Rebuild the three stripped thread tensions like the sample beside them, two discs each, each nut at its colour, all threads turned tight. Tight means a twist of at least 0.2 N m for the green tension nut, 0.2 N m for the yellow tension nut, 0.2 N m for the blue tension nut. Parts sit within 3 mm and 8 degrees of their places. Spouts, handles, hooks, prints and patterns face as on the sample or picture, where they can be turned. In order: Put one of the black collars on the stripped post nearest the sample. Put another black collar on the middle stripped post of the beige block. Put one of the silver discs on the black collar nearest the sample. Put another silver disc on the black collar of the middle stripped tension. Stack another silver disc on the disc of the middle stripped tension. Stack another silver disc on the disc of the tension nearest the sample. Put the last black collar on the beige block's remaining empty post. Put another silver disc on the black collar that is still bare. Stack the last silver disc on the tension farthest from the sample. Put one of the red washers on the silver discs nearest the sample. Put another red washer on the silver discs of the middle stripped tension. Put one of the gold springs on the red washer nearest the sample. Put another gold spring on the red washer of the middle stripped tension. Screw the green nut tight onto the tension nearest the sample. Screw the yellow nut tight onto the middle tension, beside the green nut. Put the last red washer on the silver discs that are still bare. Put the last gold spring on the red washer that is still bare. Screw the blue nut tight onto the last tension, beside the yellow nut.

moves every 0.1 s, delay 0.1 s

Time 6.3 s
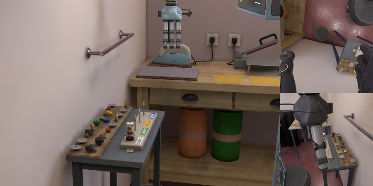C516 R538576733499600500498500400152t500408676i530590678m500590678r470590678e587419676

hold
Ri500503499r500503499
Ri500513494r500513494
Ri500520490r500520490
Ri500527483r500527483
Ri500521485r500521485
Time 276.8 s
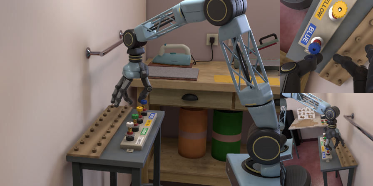C516 R497631667500600500406500466025t500478674i530600674m500526677r470598675e575523589

R515500486t500493502
R510499490
R507500497
R504500501t500501500i500506497r500506497
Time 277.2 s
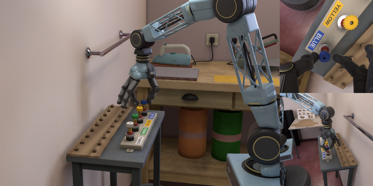C516 R503631663499600500406499466034t500469676i530600674m500526677r470598675e580521587

Ri500515491m500501501r500515491
Ri500516490r500518489
Ri500513491m500501501r500516489
Ri500509492r500512491
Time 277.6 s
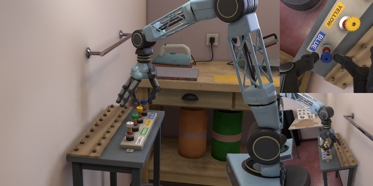C516 R504631663499600500406499466034t500470676i530615665m500527678r470614666e580521587

R499499499i500506495r500508494
R498499497i500505496r500505496
R497499493
R497499488i500504496
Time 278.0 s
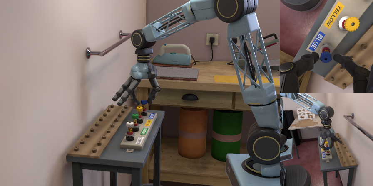C516 R503631663499600500406499466035t500470676i530621660m500528678r470624658e580521586

R494499484
R489500482i500504496
R484501485i500503497
R479500492
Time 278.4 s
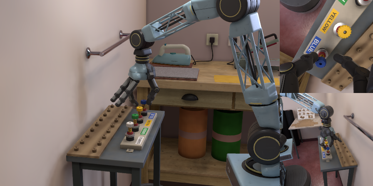C516 R500631656499600500406500466038t500466676i530621660m500528678r470624657e581521585

R477500501t500505499
R477500511500499500500t500506499i500503497
R483500521t500506499
R493501526i500503497
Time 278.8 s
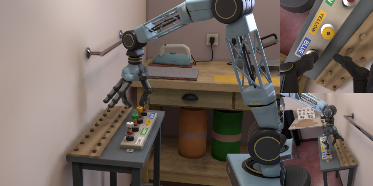C516 R492631656500600500406500467031t500473675i530619662m500528678r470624657e574523587

R504501524t500497501i500503497
R513501521t500495501i500503497
R519501514t500493502i500507494
R523501506t500491502
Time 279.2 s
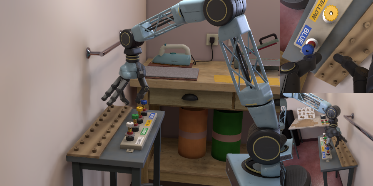C516 R493631665500600500406500465027t500477674i530617663m500528678r470624657e573524589

R523501497t500490503i500507493
R521501488t500491502i500503497
R514501481t500494501i500502498
R506500479t500498500i500504496
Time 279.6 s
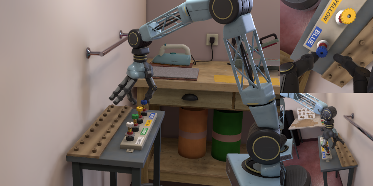C516 R501631664499600500406500465038t500467677i530622660m500528678r470624657e580522587

R497500480t500500499i500504496
R489500483t500503499
R482500488t500504499i500504496
R478500495t500506499
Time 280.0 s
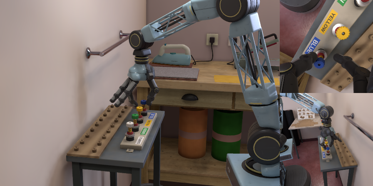C516 R500631656500600500406500466040t500464676i530622660m500528678r470624657e581521585

R477500505t500507499
R479500516t500508499
R487500525t500506499
R498501526
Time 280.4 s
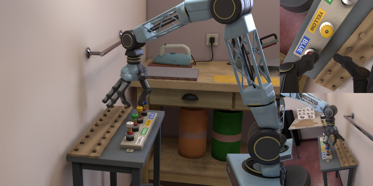C516 R491631657500600500406500466030t500474675i530622660m500528678r470624657e573523587

R508501523t500497501
R516501519t500495502
R521501511t500493502
R524501502t500491503
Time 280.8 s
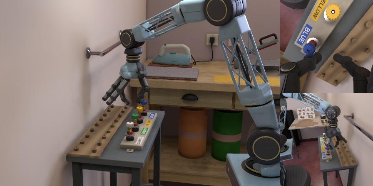C516 R494631666500600500406500466027t500477674i530622660m500528678r470624657e573524590

R522500494t500490503
R518500488t500490502
R512500488
R509500495
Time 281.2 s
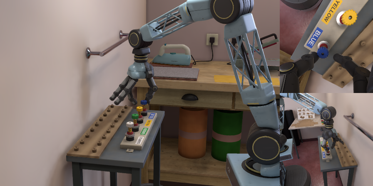C516 R502631664499600500406500465037t500467677i530622660m500528678r470624657e580522587

R506500500t500501499
Rt500503499
R501500501t500504499
hold
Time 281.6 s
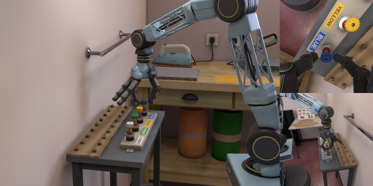C516 R503631663500600500406500465037t500467676i530622660m500528678r470624657e581521587

hold
Rt500502500i500503497m500498500
Rt500505500m500494500
Rt500505500
Rt500505500m500494500
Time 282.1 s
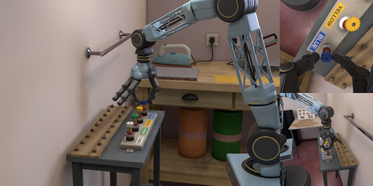C516 R504631663500600500406500466028t500473676i530621660m500524678r470624657e581521587

Rt500505500m500499500
Rt500505500
Rt500505498i500503497m500489496
Rt500515493i500499500m500472488r500497503
Rt500525488i500496503m500459478r500493506
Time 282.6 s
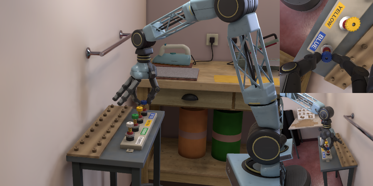C516 R504631663500600500406500466022t500476676i530619662m500522678r470624658e581521587

Rt500527487i500494504m500457476r500491508
R500499500500502500500i500495503r500492506
R500499500500510500500i500497502r500491506
R500499500500521500500r500494504
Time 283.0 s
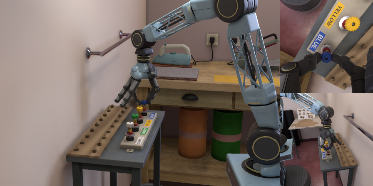C516 R504631663500600500405500470020t500477675i530607671m500521677r470610669e580521587

R501499500500533500500i500502499
R501500500500541500500
R501500500500545500500
R501499500500546499500
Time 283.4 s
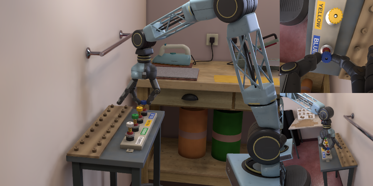C516 R504631663499600500403499522020t500477675i530608670m500521677r470604673e580521586

R501499500500546499500e494502493
R500499500500546499500
R500499500500543500500
R501499500500535500500
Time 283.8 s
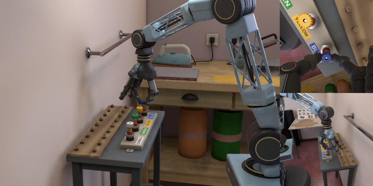C516 R504631663500600500434500575020t500477675i530608670m500521677r470604673e577522584

R501499500500524500500
R500499500500514499500
R500499500500507499500
hold
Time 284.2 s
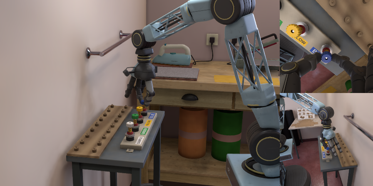C516 R504631663500600500453500589021t500477675i530608670m500521677r470604673e577522583

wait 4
R501498500
hold
hold
R501498500500511500500
R501498500500521500500
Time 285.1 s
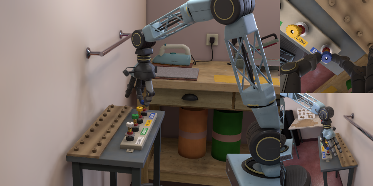C516 R504631663500600500454500589021t500477675i530608670m500521677r470604673e577522583

R501498500500525500500
R499499499500522500500
R497499499500515500500
R497499499500508500500
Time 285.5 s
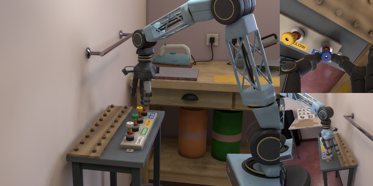C516 R505631663500600500483500599019t500477675i530608670m500520677r470604673e577522582

Rt500527488i500499500m500459478r500504498
hold
hold
Rt500514495i500501500m500478491r500500499
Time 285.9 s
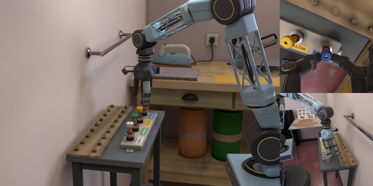C516 R505631663500600500487500599020t500477675i530607671m500520677r470607671e577522582

Rt500500499m500499500r500498502
R496499499499499501500t500499500m500501500r500497502
R497499499r500495503
R498500499500498500500r500497502
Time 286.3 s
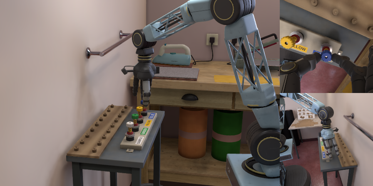C516 R504631663499600500486500599025t500475675i530608670m500523678r470605672e576522582

Rt500500499m500500499r500499501
R499499500500498500500t500496499i500501499m500504499r500504498
R500497500t500490500i500508494m500509500r500512492
R501493500500499500500t500487500i500509493m500513500r500509494
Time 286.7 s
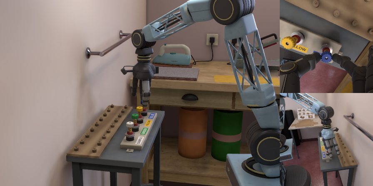C516 R504631663500600500483500599029t500473675i530608670m500525677r470605672e577522582

R501488500t500491501i500511492m500509501r500512491
R502478500i500510492r500507494
R505468499i500508493r500505496
R512462497500501500500r500505496
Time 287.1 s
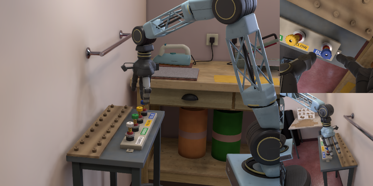C516 R505624663500600500483500599050t500463676i530621660m500536678r470615665e581521581

R519463496500502500500r500506495
R522469496500503500500
R523476496499503499500r500505496
R518488497499502499500
